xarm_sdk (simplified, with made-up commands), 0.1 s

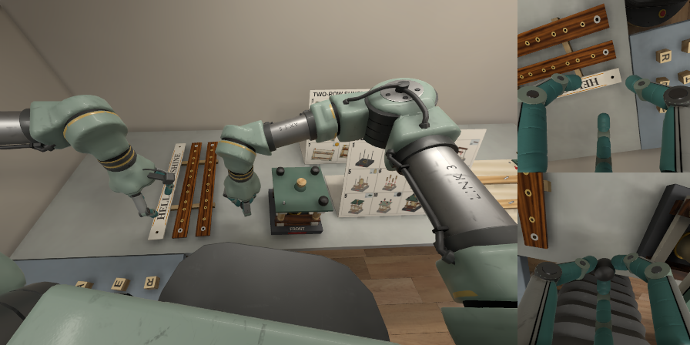R 379 97 928, 0 1 -100, -11 -99 -1, 21, tips 0 -18 146, 17 9 146, -16 9 146. L 319 322 999, 0 0 -100, -89 -45 0, 62, tips 0 39 147, 34 -19 147, -34 -19 146. Base. Head 8 50. Camera 101 14 1429, 63 9 -77, 14 -99 0
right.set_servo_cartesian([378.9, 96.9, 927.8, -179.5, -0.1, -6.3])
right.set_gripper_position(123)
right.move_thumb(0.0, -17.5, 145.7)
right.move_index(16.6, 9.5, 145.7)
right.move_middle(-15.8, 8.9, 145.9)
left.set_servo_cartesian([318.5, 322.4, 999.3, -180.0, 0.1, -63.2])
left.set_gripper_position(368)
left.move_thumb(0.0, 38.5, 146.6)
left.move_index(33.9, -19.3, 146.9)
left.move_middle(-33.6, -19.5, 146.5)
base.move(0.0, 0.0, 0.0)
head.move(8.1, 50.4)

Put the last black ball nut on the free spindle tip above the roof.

right.set_servo_cartesian([381.6, 76.6, 960.5, -179.8, 0.0, 16.9])
right.set_gripper_position(34)
right.move_thumb(0.0, -5.4, 139.8)
right.move_index(0.0, 0.5, 136.7)
right.move_middle(0.6, -0.2, 136.7)
left.set_servo_cartesian([318.7, 322.3, 999.3, -180.0, 0.1, -63.2])
left.move_thumb(0.0, 38.6, 146.3)
left.move_index(33.5, -19.3, 146.5)
left.move_middle(-33.5, -19.3, 147.0)
